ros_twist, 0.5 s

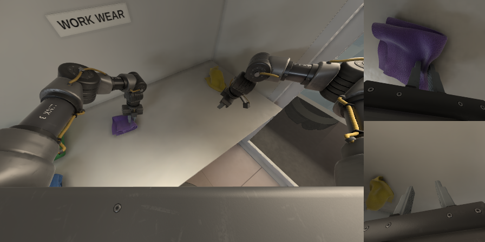R 596 -233 146, 32 12 -94, -79 59 -20, 46. L 564 323 20, -16 34 -93, 39 -84 -38, 16. Base. Head 0 56. Camera 121 -2 668, 56 0 -83, 0 -100 0

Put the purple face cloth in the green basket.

right_twist: {linear: {x: 0.000, y: 0.000, z: 0.000}, angular: {x: 0.00, y: 0.00, z: 0.00}}
right_gripper: {position: 0.046}
left_twist: {linear: {x: -0.002, y: 0.003, z: 0.003}, angular: {x: 0.00, y: 0.00, z: 0.00}}
left_gripper: {position: 0.005}
cmd_vel: {linear: {x: 0.000, y: 0.000}, angular: {z: 0.000}}
head: {pan: 0.00, tilt: 0.00}
